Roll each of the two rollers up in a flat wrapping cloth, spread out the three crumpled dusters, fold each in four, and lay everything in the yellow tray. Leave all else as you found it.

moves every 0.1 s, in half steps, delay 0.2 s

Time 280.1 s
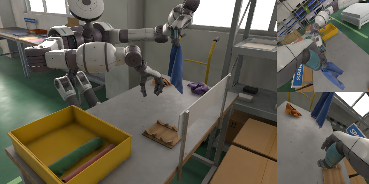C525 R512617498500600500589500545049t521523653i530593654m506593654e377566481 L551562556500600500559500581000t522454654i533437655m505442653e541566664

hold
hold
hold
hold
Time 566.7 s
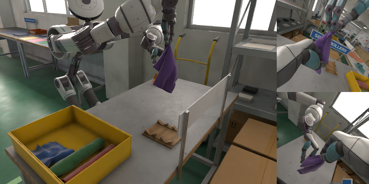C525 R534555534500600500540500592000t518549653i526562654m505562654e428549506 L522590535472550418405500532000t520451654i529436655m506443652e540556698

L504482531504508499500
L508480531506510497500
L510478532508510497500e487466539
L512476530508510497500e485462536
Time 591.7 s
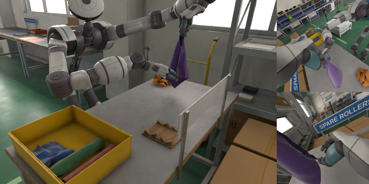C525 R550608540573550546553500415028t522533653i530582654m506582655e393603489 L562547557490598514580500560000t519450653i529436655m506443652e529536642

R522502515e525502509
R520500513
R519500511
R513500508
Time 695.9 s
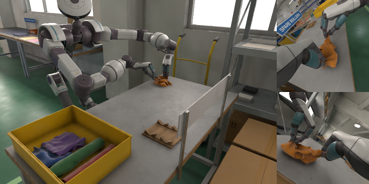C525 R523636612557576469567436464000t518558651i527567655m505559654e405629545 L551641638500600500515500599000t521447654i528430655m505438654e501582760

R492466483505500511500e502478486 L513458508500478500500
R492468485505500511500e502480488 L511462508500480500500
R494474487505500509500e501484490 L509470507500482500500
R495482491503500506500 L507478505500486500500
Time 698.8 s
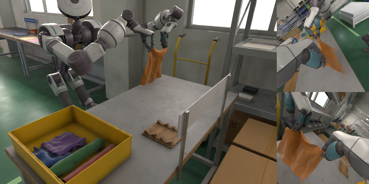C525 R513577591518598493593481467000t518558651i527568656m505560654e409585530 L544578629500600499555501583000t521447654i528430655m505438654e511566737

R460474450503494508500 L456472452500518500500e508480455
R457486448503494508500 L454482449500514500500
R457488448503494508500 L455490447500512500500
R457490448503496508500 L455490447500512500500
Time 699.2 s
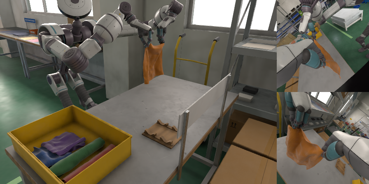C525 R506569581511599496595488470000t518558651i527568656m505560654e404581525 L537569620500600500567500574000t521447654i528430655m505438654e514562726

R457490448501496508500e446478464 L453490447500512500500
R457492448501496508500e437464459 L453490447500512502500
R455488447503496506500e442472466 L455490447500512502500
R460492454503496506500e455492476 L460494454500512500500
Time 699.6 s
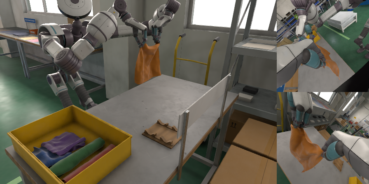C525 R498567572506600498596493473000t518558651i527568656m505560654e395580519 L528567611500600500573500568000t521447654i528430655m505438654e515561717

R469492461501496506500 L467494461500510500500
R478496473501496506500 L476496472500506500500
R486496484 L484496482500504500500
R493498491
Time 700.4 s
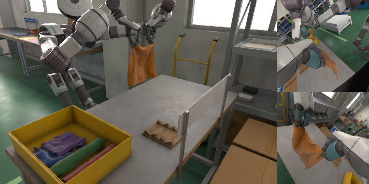C525 R486564558500600500597500477000t518558651i527568656m505560654e382576511 L517564597500600500580500560000t521447654i528430655m505438654e516559704

hold
hold
hold
hold
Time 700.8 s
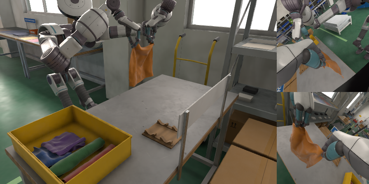C525 R486564558500600500597500477000t518558651i527568656m505560654e382576511 L517564597500600500580500560000t521447654i528430655m505438654e516559704

hold
hold
hold
hold
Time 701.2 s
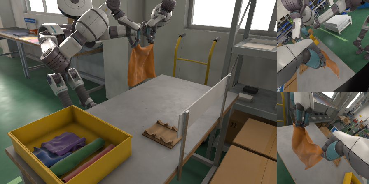C525 R486564558500600500597500477000t518558651i527568656m505560654e383576512 L517564597500600500580500560000t521447654i528430655m505438654e516559704

hold
hold
hold
hold
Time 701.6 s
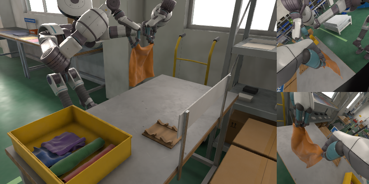C525 R486564558500600500597500477000t518558651i527568656m505560654e383576512 L517564597500600500580500560000t521447654i528430655m505438654e516559704

hold
hold
hold
hold
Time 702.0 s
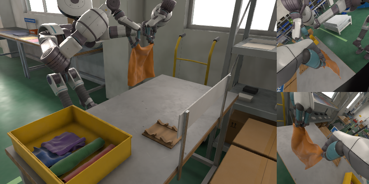C525 R486564558500600500597500477000t518558651i527568656m505560654e383576512 L517564597500600500580500560000t521447654i528430655m505438654e516559704

hold
hold
hold
hold
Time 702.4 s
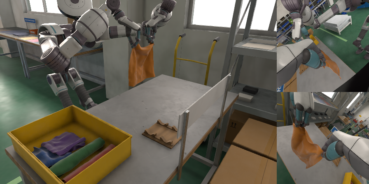C525 R486564558500600500597500477000t518558651i527568656m505560654e383576512 L517564597500600500580500560000t521447654i528430655m505438654e516559704

hold
hold
hold
hold
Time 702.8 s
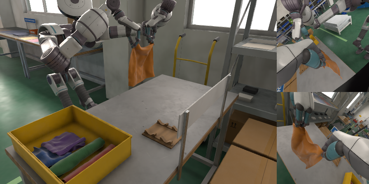C525 R486564558500600500597500477000t518558651i527568656m505560654e383576512 L517564597500600500580500560000t521447654i528430655m505438654e516559704

hold
hold
hold
hold
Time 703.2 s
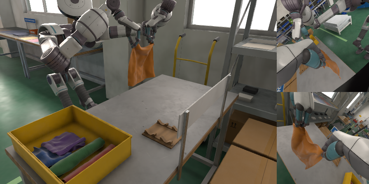C525 R486564558500600500597500477000t518558651i527568656m505560654e383576512 L517564597500600500580500560000t521447654i528430655m505438654e516559704

hold
hold
hold
hold
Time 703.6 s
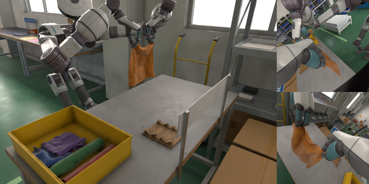C525 R486564558500600500597500477000t518558651i527568656m505560654e383576512 L517564597500600500580500560000t521447654i528430655m505438654e516559704

hold
hold
hold
hold
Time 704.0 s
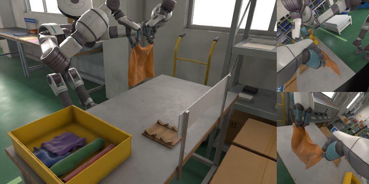C525 R486564558500600500597500477000t518558651i527568656m505560654e383576512 L517564597500600500580500560000t521447654i528430655m505438654e516559704

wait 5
R498500502 L498500502 B501500500
R495500503 L495500503e499494510 B502500500
R493500505 L493500505 B505500500
R491500509 L491500509 B507500500
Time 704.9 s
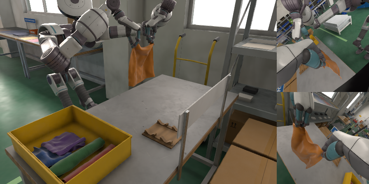C525 R486564558500600500597500477000t518558651i527568656m505560654e383576511 L517564597500600500580500560000t521447654i528430655m505438654e516559704

R486504512 L488504511 B509500500
R486502512 L486500512 B511500500
R482500516 L482500516 B513500500
R479500517 L477500519 B514500500
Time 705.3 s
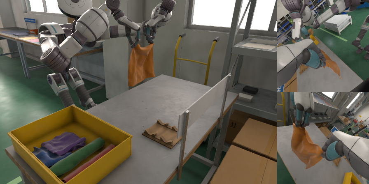C525 R486564558500600500597500477000t518558651i527568656m505560654e383576510 L516564597500600500580500560000t521447654i528430655m505438654e518559705

R477500517 L477500519 B515500500
R477500519 L477500519 B516500500
R475500519 L477500519 B517500500
R477500521 L477500521e499500524 B516500500
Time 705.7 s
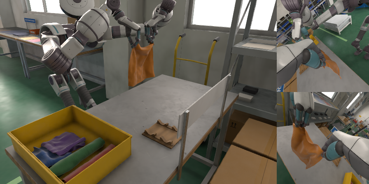C525 R486564558500600500597500477000t518558651i527568656m505560654e387577505 L516564597500600500580500560000t521447654i528430655m505438654e522560706

R477500519e498500498 L477500521e498498526 B516500500
R477500521e496496497 L477500521e497500522 B515500500
R477494519 L477494517 B514500500
R479504517 L480502515 B513500500
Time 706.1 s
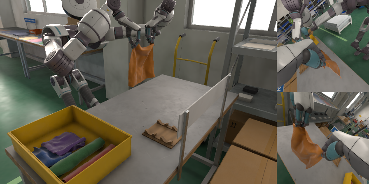C525 R486565558500600500597500477000t518558651i527568656m505560654e392578501 L517565596500600500580500560000t521447654i528430655m505438654e527561706

R484500514 L482500514 B511500500
R488500511 L486500512 B509500500
R489498509 L491500509 B507500500
R491498507 L493498507 B505500500
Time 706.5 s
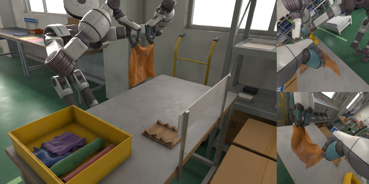C525 R486565558500600500597500477000t518558651i527568656m505560654e395577497 L517564596500600500580500560000t521447654i528430655m505438654e531561706

R495498503
R498500502 L498500502
hold
hold
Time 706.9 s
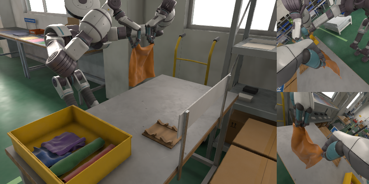C525 R487564557500600500597500477000t518558651i527568656m505560654e396577495 L517564596500600500580500560000t521447654i528430655m505438654e533561706

hold
hold
hold
hold
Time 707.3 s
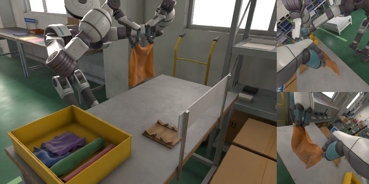C525 R486564558500600500597500477000t518558651i527568656m505560654e396577495 L517564596500600500580500560000t521447654i528430655m505438654e533561707

hold
hold
hold
hold
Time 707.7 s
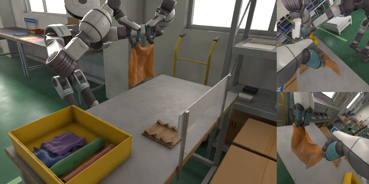C525 R486564558500600500597500477000t518558651i527568656m505560654e396577495 L517564596500600500580500560000t521447654i528430655m505438654e533561706

hold
hold
R498512500e490500497 L500512502
R496526501e477498491 L497526504
R494540501e464496485 L497540506
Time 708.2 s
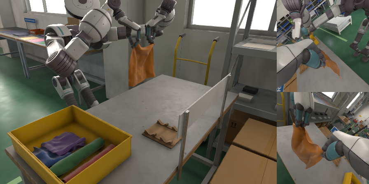C525 R486564558500600500597500477000t518558651i527568656m505560654e396577495 L517564596500600500580500560000t521447654i528430655m505438654e533561706

R494550501e458492484 L497550506
R494558497e452492483 L499558504
R497562495 L501562504
R503564490502504500500 L508562497500498500500
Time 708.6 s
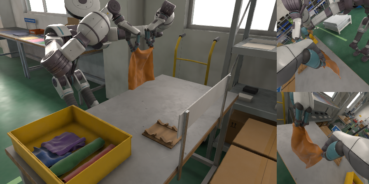C525 R485572558500600500597500477000t518558651i527568656m505560654e390576493 L516572597500600500580500560000t521447654i528430655m505438654e532564709

R514562486502506500500 L518560488500496500500
R525554477500508500500 L527554479500494502500
R532550472500510500500 L534550474500494500500e501516490
R536548471500510500500 L536546471500496500500e502512482
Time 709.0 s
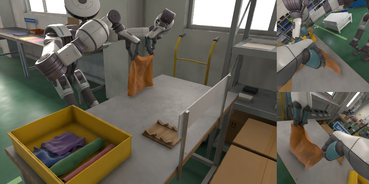C525 R486585556500600500597500475000t518558651i527568656m505560654e384580491 L518585597500600500579500561000t521447654i528430655m505438654e532570712

R537544469500510500500 L537546469498494500500e502514484
R537546469498510500500 L535546468498494500500e502518482
R536544471498510500500 L536544471500494498500e502516482
R536544473500510500500 L538544471500494498500e503514478
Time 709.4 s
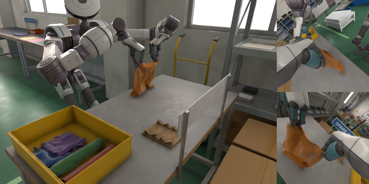C525 R493594551500600500595500469000t518558651i527568656m505560654e385585492 L524594592499600500577500564000t521447654i528430655m505438654e533574709

R536544471500512500500 L536544471e503512476
R537544469498512498500 L536544471500496500500
R534544470498510498500 L536544471500494500500
R534546470500510500500e507512505 L537544469498494498500
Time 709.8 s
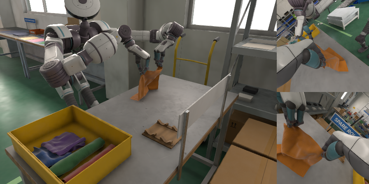C525 R500603545499600501592501462000t518558651i527569656m505560654e387590493 L532603586499600500574500567000t521447654i528430655m505438654e533577704

R536546471500510500500e511518508 L534546470498494498500
R536546471498512500500e514534512 L534546470
R536548473498512498500e518538515 L536546471500496500500
R536546471498512498500 L536546471500494500500
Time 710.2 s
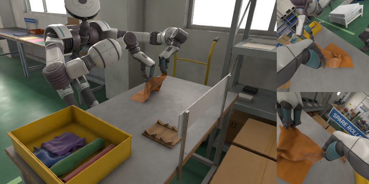C525 R508612539499600501589501454000t518558651i527569656m505560654e390594495 L540612579500600500572500570000t521447654i528430655m505438654e534580699

R534546470500510500500 L534548470500494498500
R534544470500510500500 L534546470498496498500
R534546470498512498500 L534544470498496498500
R536546471498512498500 L536544471500494498500e499510465
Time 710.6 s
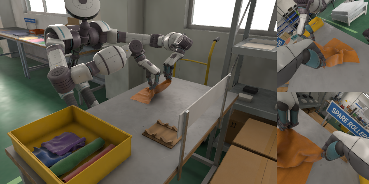C525 R516622533500600500585501447000t519558651i526570656m505559654e393600498 L548622574499600500569500572000t521447654i528430655m505438654e534584692

R536544471500510500500 L536544471e497510465
R537542469500512500500 L539542469498496498500e497510461
R539542469498512498500 L539544469498494500500
R541540469498514498500 L541540467500494500500
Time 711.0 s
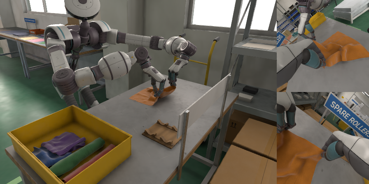C525 R524633526499600501580501440000t519558651i526570656m505559654e397604501 L556633567500600500567500575000t521447654i528430655m505438654e534587684

R541538467498514500500e530506518 L539538467500494498500
R536532471498512500500 L535532468
R530526474498510498500 L530526476500496498500
R521520483500508498500 L521520483
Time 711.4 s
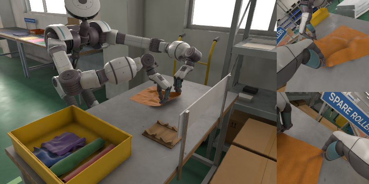C525 R532640520499600501574501433000t519558651i526570656m505559654e403606504 L564640561499600500564501577000t521447654i528429655m505438654e532590675

R514512488 L514512488
R509504495 L509506495
R502502500498502500500
hold
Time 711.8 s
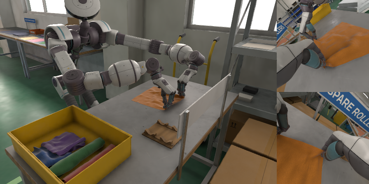C525 R537646515500600501570501428000t519558651i526570656m505559654e407607507 L569646556499600500562500578000t521447654i528429655m505438654e531592667

hold
hold
R502504498 L503504496500498500500
R505506495 L505508497500496500500
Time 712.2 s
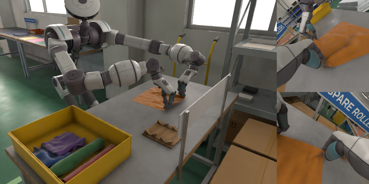C525 R538646515500600500569500428000t519558651i526570656m505559654e407607507 L570646556500600500562500578000t521447654i528429655m505438654e531592667

R507510493 L507514495500496500500
R507510493 L511516495500496500500
R505508495 L509514495498496500500
R503506496 L506508497
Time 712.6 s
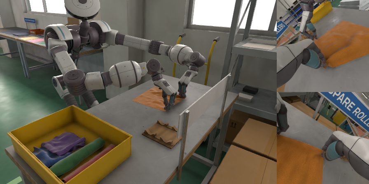C525 R539647514500600500569500428000t519558651i526570656m505559654e408608508 L571648555500600500561500579000t521447654i528429655m505438654e531592666

R502502498
hold
hold
hold
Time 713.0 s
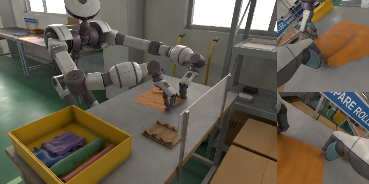C525 R540648514500600500569500428000t519558651i526570656m505559654e408608508 L572649555500600499559500580000t521447654i528429655m505438654e530593666

R500502498t505518491i503479491m501495496 L502502502t504474489i501518493m501505497
R503502496t504500498i503493497m500507499 L503502505t502494496i502504497m501493499
R505502495t502481502i501510499m500521501 L505504505t501517499i502488499m501484500
R505500495t500472503i500513499 L505502505t500524500i501483500m501480501
R505500495t501474502i500516499m501516501 L505500505t499526501i500482501m500482501
R505500495t500488500i500509500m501510500 L503500505t499514501i500492501m500488501
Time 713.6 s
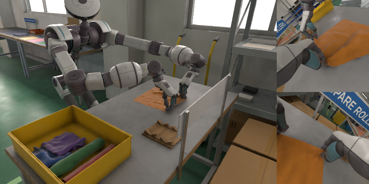C525 R540649513500600500569500428000t521553651i530571655m505567653e409608508 L573650555500600500559500580000t522449652i530428654m506431653e530594666

R505500497 L503500505t500505500i500498500
R505500497t500501500 L503500505m500498500
R505500495 L505500505t500499500
R505500495 L506500503
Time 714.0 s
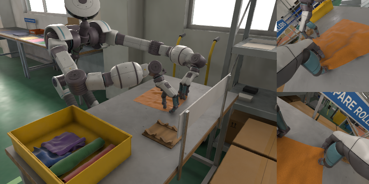C525 R541649512500600500569500428035t521529653i530586655m506584654e409608509 L574650556500600500559500580041t521473653i530411655m506413655e531594666

R505500495 L503500505
R505500497 L503500505
R503500496 L505502505
R503502496 L503502505
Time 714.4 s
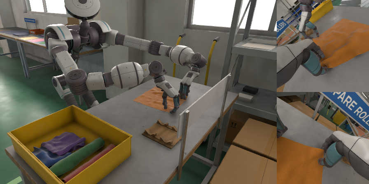C525 R542649511500600500569500428035t521530653i529586655m506586655e410608509 L575650557500600499559500580040t521472653i530411655m506412654e531594667

R505502495 L503500505
R505502495 L503500505
L504500503
R500500498 Le502492500
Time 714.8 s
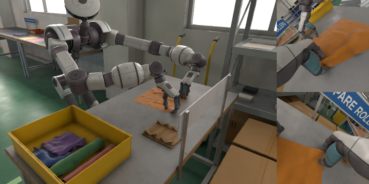C525 R543649510500600500569500428035t521530653i529586655m506586655e411608509 L575650558500600500559500580040t521472653i530411655m506412654e531594667

Re499494496
hold
hold
hold
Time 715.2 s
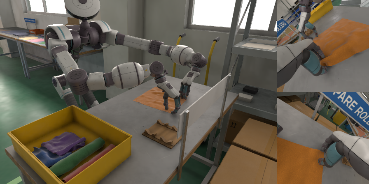C525 R543649510500600500569500428035t521530653i529586655m506586655e411607509 L576650559500600500559500580040t521472653i530411655m506412654e531593667

hold
R507498491t500499500i500501500m500501500 L502488502500498500500t500502500i500499500m500498500
R513496482t500495500i500504500m500505500 L503476505502496500500t500505500i500495500m500495500
R518484474t500493500i500507500m500507500 L505462511500490500500
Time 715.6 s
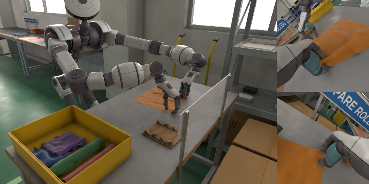C525 R543649509500600500569500428035t521530653i529586655m506586655e411607509 L576650559500600500559500581040t521472653i530411655m506412654e531593668

R516472474500498498500t500494500 L502458516500482500500i500497500
R507454481500496498500 L501456522500474500500
R493446493500494500500 L499454522500470500500
R477446505500494500500e480474481 L497456524500468500500e509476566
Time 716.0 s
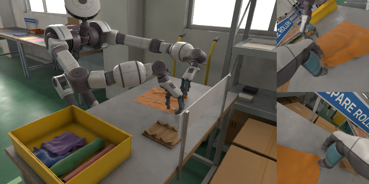C525 R547646505500600500570500428048t521524653i530592655m506592655e413605510 L577643561500600500553500585049t521477653i530407655m506407654e532590672

R466456515500494500500 L493460525500468500500e507474568
R458462525 L486466526500466500500
R455470532500496500500 L480472530500466502500
R455472534500494500500 L478474529498468502500
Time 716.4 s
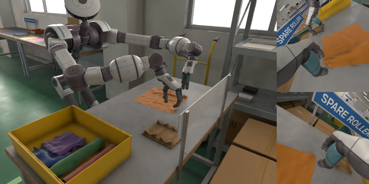C525 R542635506500600500573500431050t521523653i530593655m506593655e410600506 L575633566501600501530499595050t521477653i530407655m506407654e534586686

R453472532502494502500 L480474530498468500500
R455472532502494502500 L478474529500468500500
R455472532e472488484 L478472529500468500500
R455472532502496502500 L478474529500468502500
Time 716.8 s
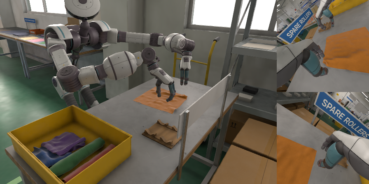C525 R532628512500600500575499434050t521523653i530593655m506593655e402600502 L571628572501600500506500600050t521477653i530407655m506407654e533583700

R455470530502494502500 L480474530500468502500e493474552
R460474529 L482478526500472500500
R466478524500496500500 L485480522500476500500
R477486517 L488486516500482500500
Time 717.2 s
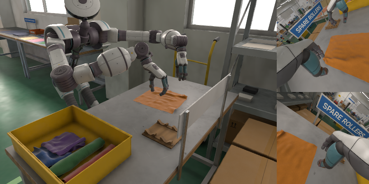C525 R522623519500600500578500437050t521523653i530593655m506593655e396598499 L566622578500600500483500598050t521477653i530407655m506407654e532578711

R484492512 L492492511502488500500
hold
R498498502 L500498500500498500500
hold
